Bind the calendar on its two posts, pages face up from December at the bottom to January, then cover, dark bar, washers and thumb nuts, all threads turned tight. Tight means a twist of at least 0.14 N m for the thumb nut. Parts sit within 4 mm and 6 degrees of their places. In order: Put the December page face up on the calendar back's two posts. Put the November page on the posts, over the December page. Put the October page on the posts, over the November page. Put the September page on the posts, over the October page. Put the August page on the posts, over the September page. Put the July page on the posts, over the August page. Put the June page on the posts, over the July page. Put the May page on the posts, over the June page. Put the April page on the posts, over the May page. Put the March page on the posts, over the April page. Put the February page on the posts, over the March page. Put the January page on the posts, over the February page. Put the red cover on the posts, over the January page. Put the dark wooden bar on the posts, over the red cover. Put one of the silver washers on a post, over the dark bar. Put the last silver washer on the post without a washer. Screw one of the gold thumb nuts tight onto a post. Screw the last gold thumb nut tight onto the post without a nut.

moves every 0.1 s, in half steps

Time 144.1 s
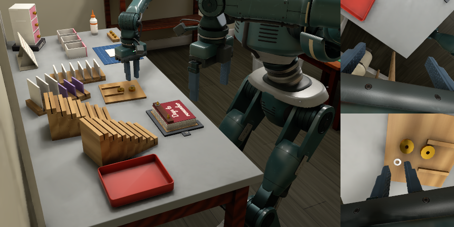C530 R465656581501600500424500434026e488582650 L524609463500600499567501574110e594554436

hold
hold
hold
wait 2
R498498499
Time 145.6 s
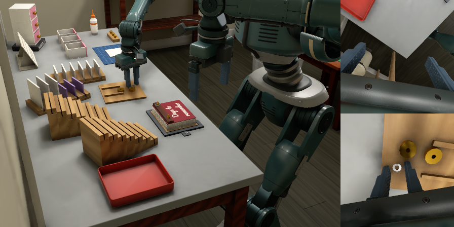C530 R464664581500600499424500435026e487583649 L524609463500600499567501574110e593554436

hold
hold
R500502500502500501481
hold
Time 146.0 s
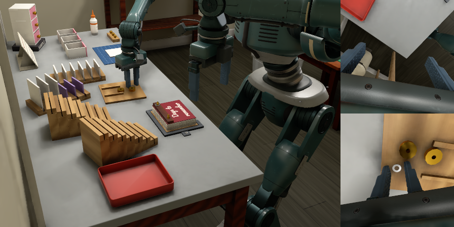C530 R464664581499600500424500435021e487583648 L524609463500600499567501574110e593554436

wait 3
R500502500
hold
hold
R500486500
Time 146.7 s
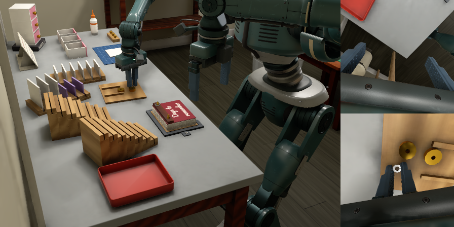C530 R464664581500600500424500435014e487582648 L524609463500600499567501574110e593554436

R504468495500498500500
R512446468498488499500
R523436444500478500500
R532428424500472500500
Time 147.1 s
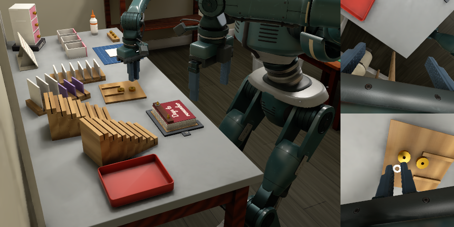C530 R467654575500600500430499429014e485581646 L524609464500600499567501574110e593554436

R536428417501468498500
R537428415501468498500
R537430415500468500500
R537438413498466499500
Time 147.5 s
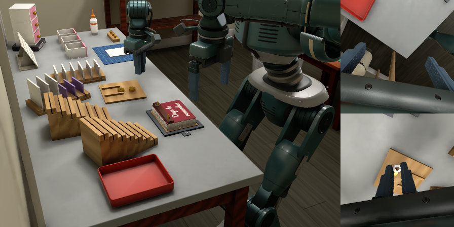C530 R476638556499600500450500413014e477574633 L524609463500600499567501574110e593554436

R540454412498466499500e472460414
R540476410500468500500
R540496405500468500500
R543520402498468499500
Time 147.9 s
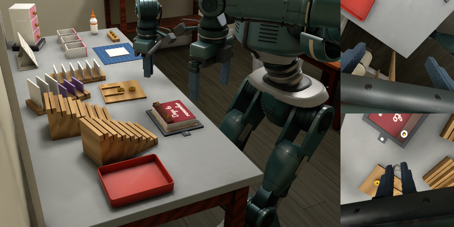C530 R483633539500600501469501405014e471567613 L524609463500600499567501574110e593554436

R543536402498466499500
R542548404500466500500
R540554405500468500500e501522389
R536558417498470499500e507524404
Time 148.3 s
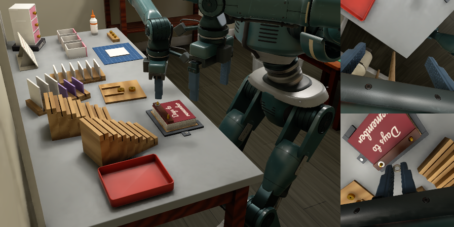C530 R492642519500600501493501400014e470571589 L524609463500600499567501574110e593554436

R529554434498474499500
R519538460498484499500
R508518480500492500500
R502506494
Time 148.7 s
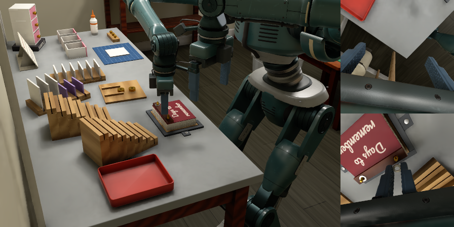C530 R497651509500600500506500400014e471575578 L524609463500600499567501574110e593554436

hold
hold
hold
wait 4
R510504501
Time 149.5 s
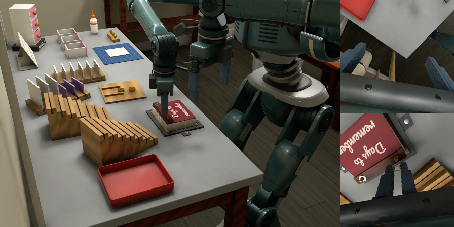C530 R497651510500600500506500400014e471575578 L524609463500600499567501574110e593554436

R520508502
R518510501
R508512500
R500516500
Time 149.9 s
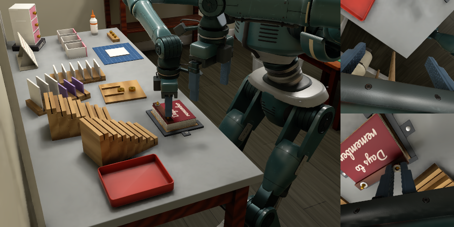C530 R500653510500600501506501400014e472576576 L524609463500600499567501574110e593554436

R497518501
R500514500
R500510500
hold
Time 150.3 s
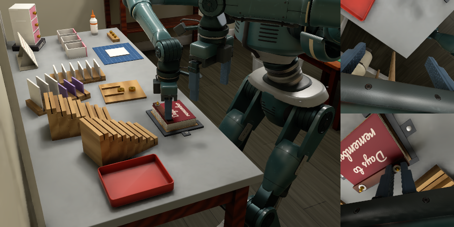C530 R500655510500600500506500400014e472577576 L524608464500600499567501574110e593554436

hold
R502500501
R502494501
hold
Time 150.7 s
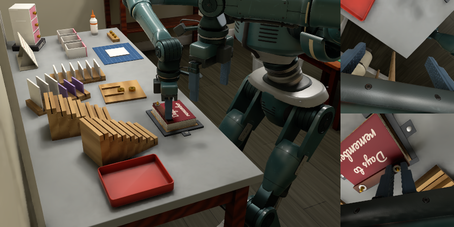C530 R500654510500600500506500400014e472577576 L524609463500600499567501574110e593554436

hold
R500502500
R501504498
R500506500
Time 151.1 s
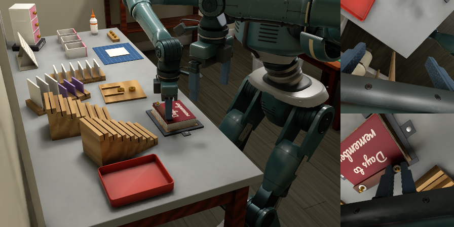C530 R500655510500600500506500400014e472577576 L524609463500600499567501574110e593554436

R500506500
R500506500
hold
hold
hold
R500500500500500500516
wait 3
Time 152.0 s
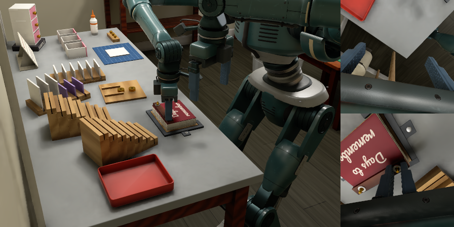C530 R500656510500600500506500400014e472578576 L524609463500600499567501574110e593554436

hold
hold
hold
hold
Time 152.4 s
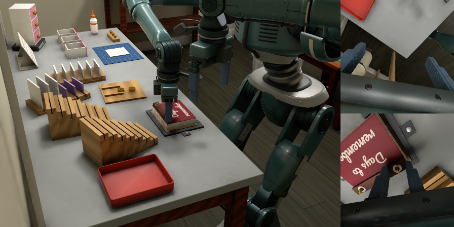C530 R500656510500600500506500400030e472578576 L524609463500600499567501574110e593554436

R500488500
R500468500
R499440502498498499508
R499414504500496500500
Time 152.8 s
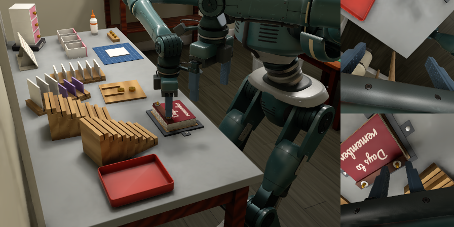C530 R500651510500600500506500400030e472574577 L524609463500600499567501574110e593554436

R488412519500496500500
R473436546500494500500
R458464575500494500500e490480587
R450484593500494500500e493490605
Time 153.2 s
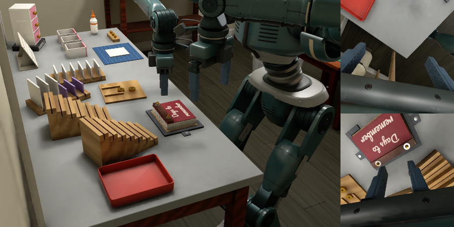C530 R495636519500600500511500401038e470568589 L524609463500600499567501574110e593554436

R446494601500494500500
R443498602503494499500
R442498601503494499500
R443500604502494501500
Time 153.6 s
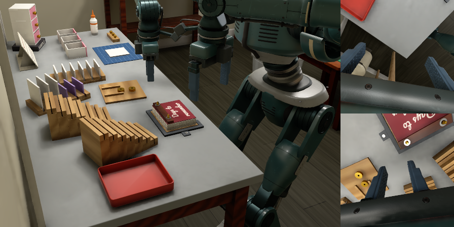C530 R485634537501600500514500401038e471570614 L524609463500600500567501574110e594554436

R447510599502494501500
R451524592502494501500e530524591
R454546582502494501500e531522576
R459564573500494500500
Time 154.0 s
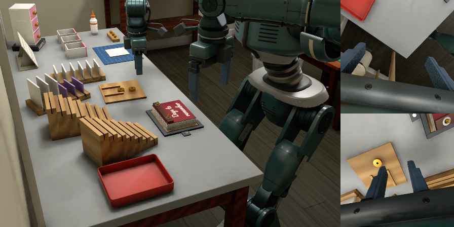C530 R474638556500600500519500402038e477575633 L524609463500600499567501574110e594554436

R463574564
R470574556502496501500
R479558542502496501500
R486538525
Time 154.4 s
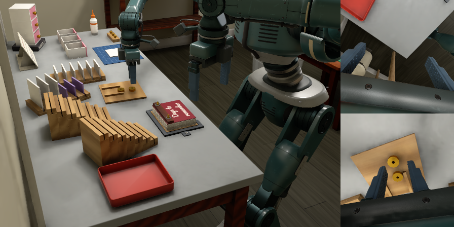C530 R466654570500600500522500403038e482580641 L524609463500600499567501574110e594554436

R492518512
R496508505
hold
hold
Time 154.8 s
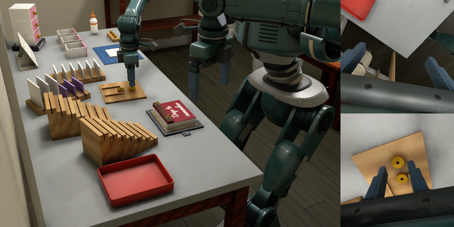C530 R465656571500600500523500403038e482581642 L524609463500600499567501574110e594554436

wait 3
R501500498
hold
R501500498
hold
hold
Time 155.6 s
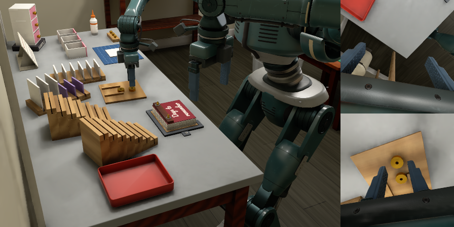C530 R465656571500600500523500403038e482581642 L524609463500600499567501574110e593554436

R502518501
R502534501
R502538501
R500528500
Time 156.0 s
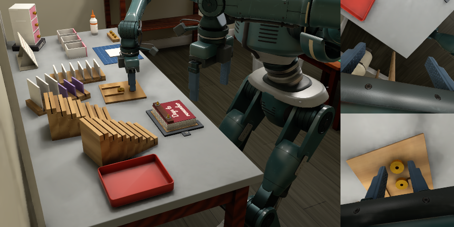C530 R465661571500600500523500403038e481582641 L524609463500600499567501574110e593554436

R500516500
hold
hold
R500500500500498500476
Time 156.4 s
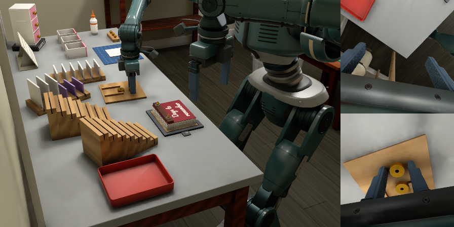C530 R465663571500600500523500403038e481583641 L524609463500600499567501574110e593554436

hold
R500500500500500500500
hold
hold
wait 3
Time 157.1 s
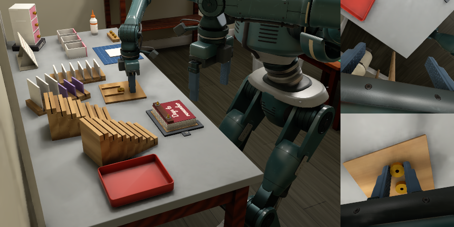C530 R465663571500600500523500403024e481583641 L524609463500600499567501574110e593554436

R501484498
R502464494500498500500
R509438478500492500500
R521420460500486500500e489472480
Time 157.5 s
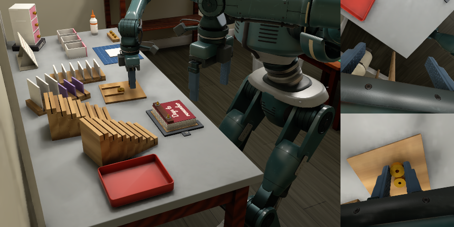C530 R466657569500600500525500403024e481582641 L524609464500600499567501574110e593554436

R527410446500480500500
R532410437500478500500
R535420427500476500500
R539432420500476500500
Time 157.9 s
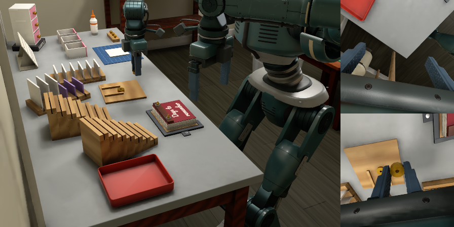C530 R471641559500600500537500407024e477574632 L524609463500600499567501574110e593554436

R542448412501476498500
R545466409499476497500e476466409
R541498416498476499500
R537528428500478500500
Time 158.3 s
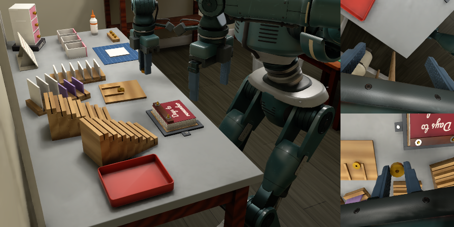C530 R481631541500600500553500415024e471568614 L524608463500600499567501574110e593554436

R528562442500478500500
R522578455498480499500
R516574467498482499500
R511556476500486500500
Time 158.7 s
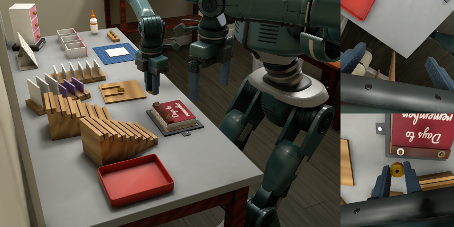C530 R487646529500600500567500425024e469574601 L524609463500600499567501574110e593554436

R506534487
R502516494
R500502500497500501500
R500500500
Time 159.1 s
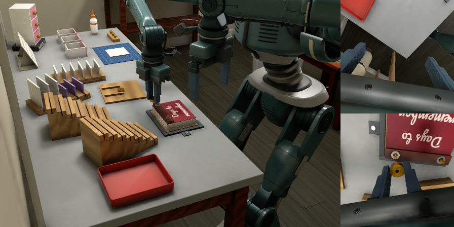C530 R488650527500600500569500428024e469576598 L524609463500600499567501574110e593554436

hold
hold
R510502509
R519504519
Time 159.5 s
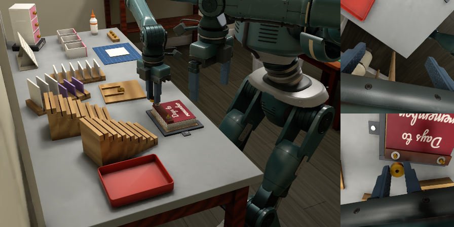C530 R488650528500600500569500428024e469576598 L524609463500600499567501574110e593554436

R518504516e500496506
R508504507e500496500
R501504503e501500496
R499508502e501504498
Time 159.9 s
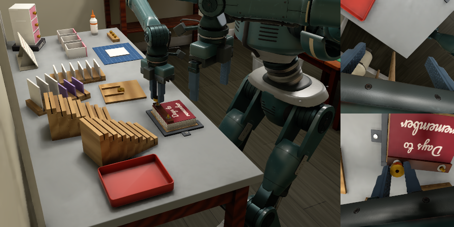C530 R491651530500600500569500428024e469576600 L524608463499600499567501574110e593553435

R500508500
R500510500
R500510500
R500512500
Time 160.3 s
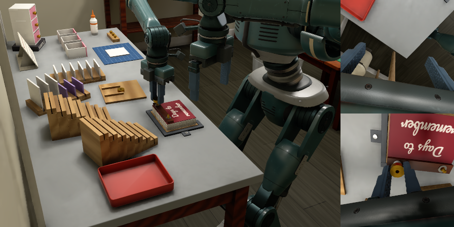C530 R490652530500600500569500428023e469576599 L524608464499600499567501574110e593553435

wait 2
R500502500
R497494497
R487488488
R481486481
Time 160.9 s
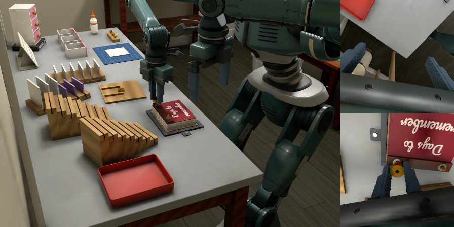C530 R489651529500600500569500428023e469576599 L524609463500600499567501574110e593554435

R484490485
hold
hold
R500500500
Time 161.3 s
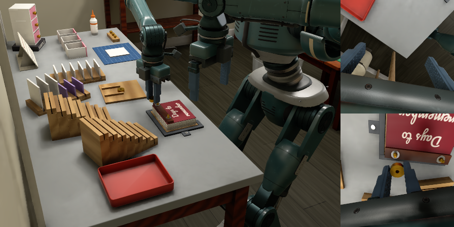C530 R487650527500600500569500428023e469576598 L524609463500600499567501574110e593553435

hold
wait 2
R510502509
R519506519
R519506519
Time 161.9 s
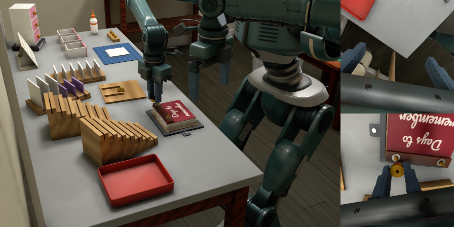C530 R489650528500600500569500428023e469576599 L524609463500600499567501574110e593553435

R512504510
R505504504
R501506503
R500510500
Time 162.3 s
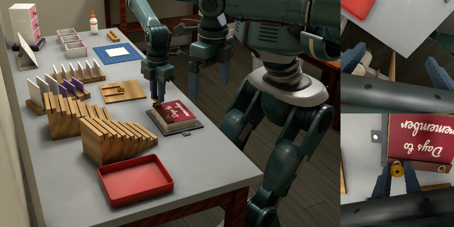C530 R491652530500600500569500428023e469576600 L524609463500600499567501574110e593553435

R500512500
R500510500
R500508500
hold
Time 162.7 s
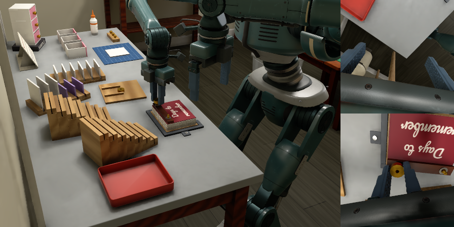C530 R491653530500600500569500428023e468577600 L524608464500600499567501574110e593553435

hold
R500506500500546500500e501500498
R501506498500592500500
R501506498500614500500
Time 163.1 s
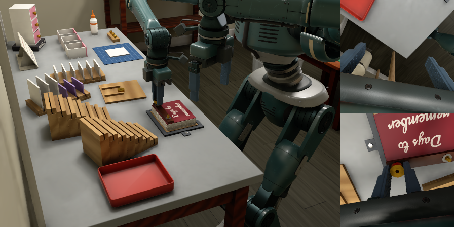C530 R491653530500600500544500410023e469577599 L524609464500600499567501574110e593554436

R501506498500618500500e499502496
R501506498500618500500
R499506497497618501500
R499506497497618501500e501502496
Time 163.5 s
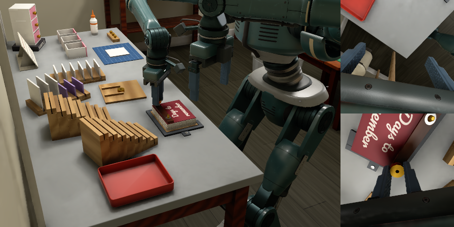C530 R491653530500600500454500411023e468578599 L524609464500600499567501574110e593553435

R499506497499618502500
R499506497499618502500
R499506497497618501500
R497506497497618501500e500502500
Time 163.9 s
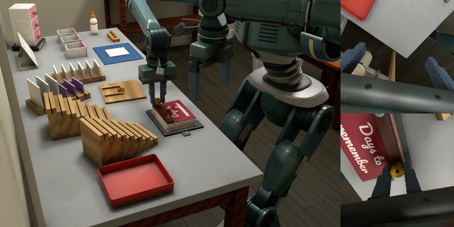C530 R491653530500600500407500464023e468578599 L524608464500600499567501574110e593554436

R497506497497618501500
R497506497499618502500
R497506497499620502500
R496506499499618502500e499502502
